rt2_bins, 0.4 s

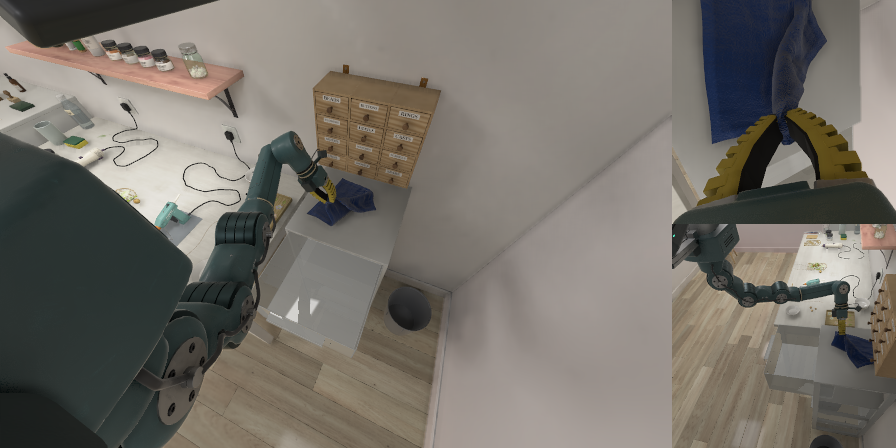R -57 544 972, 45 14 -88, 88 8 47, 4. Base. Head 113 54. Camera 171 67 1566, -23 53 -81, 92 40 0

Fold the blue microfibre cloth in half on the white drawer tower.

0 106 122 120 149 122 104 238 128 128 128 128 128
